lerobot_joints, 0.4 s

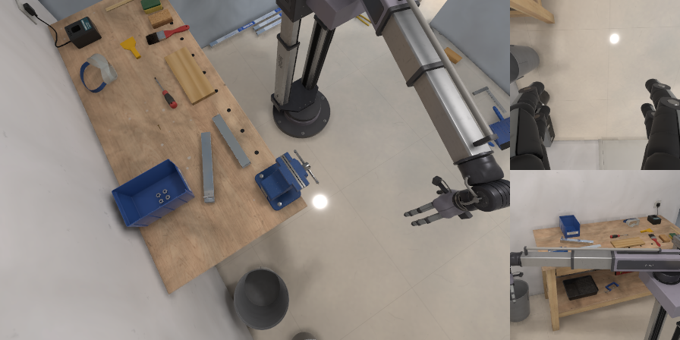R joints 17 193 242 0 -90 -107, 925 -269 93, 0 0 -100, 0 100 0, 126, tips 18 -74 147, 18 74 147, -18 74 147, -18 -74 147. Torso joints 889. Camera 714 -808 948, -26 11 -96, 52 85 -4
{"j1.pos": 17.1, "j2.pos": 192.9, "j3.pos": 242.3, "j4.pos": 0.0, "j5.pos": -90.0, "j6.pos": -107.1, "grip.pos": 100, "thumb_x.pos": 18.4, "thumb_y.pos": -73.8, "thumb_z.pos": 146.7, "index_x.pos": 18.4, "index_y.pos": 73.6, "index_z.pos": 146.7, "middle_x.pos": -18.4, "middle_y.pos": 73.6, "middle_z.pos": 146.7, "ring_x.pos": -18.4, "ring_y.pos": -73.6, "ring_z.pos": 146.7, "t1.pos": 889.0}

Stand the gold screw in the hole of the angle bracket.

{"j1.pos": 17.4, "j2.pos": 183.2, "j3.pos": 232.4, "j4.pos": 0.0, "j5.pos": -88.6, "j6.pos": -103.6, "grip.pos": 95, "thumb_x.pos": 18.4, "thumb_y.pos": -64.8, "thumb_z.pos": 146.7, "index_x.pos": 18.4, "index_y.pos": 65.1, "index_z.pos": 146.7, "middle_x.pos": -18.4, "middle_y.pos": 65.1, "middle_z.pos": 146.7, "ring_x.pos": -18.4, "ring_y.pos": -65.1, "ring_z.pos": 146.7, "t1.pos": 889.0}
